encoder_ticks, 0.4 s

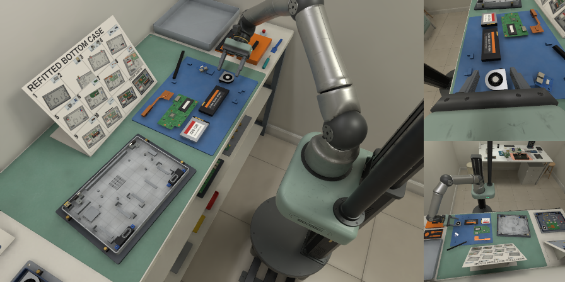R joints 46 56 8 77 32 88 37, 511 -230 56, -1 81 -58, 100 1 0, 70. Torso joints 519. Base. Camera 133 640 891, 27 -51 -82, -88 -47 1
2568,2684,2136,2921,2417,3049,2469,70,519,0,0,2048

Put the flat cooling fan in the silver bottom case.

2568,2692,2135,2918,2418,3044,2467,70,519,0,0,2048
